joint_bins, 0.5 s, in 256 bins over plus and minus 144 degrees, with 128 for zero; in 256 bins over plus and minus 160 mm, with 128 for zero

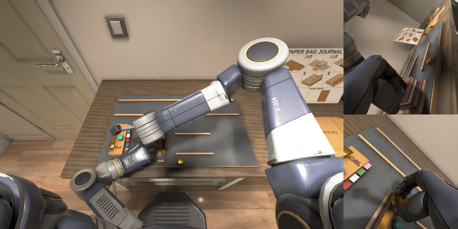R joints -5 96 -113 101 54 -76 111, 400 87 958, 0 0 -100, 99 12 0, 19, tips 14 30 124, 24 64 125, 6 63 125, -10 43 56, -22 42 51. L joints 72 -45 -22 127 58 -106 -119, 301 69 946, 53 -40 -75, -25 77 -59, 0, tips 21 -44 81, 17 -51 125, 6 -44 74, -10 -40 66, -22 -39 59. Torso joints 628. Base. Head 0 54. Camera 105 1 1479, 59 0 -81, 0 -100 0

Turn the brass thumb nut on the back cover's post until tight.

139 135 123 130 135 164 86 65 128 126 128 128 128 128 128 129 128 128 128 131 128 127 130 128 128 128 128 128 128 128 0 128 128 128 128 128 128 128 128 128 128 128 128 128 128 128 127 128 128 128 128 128
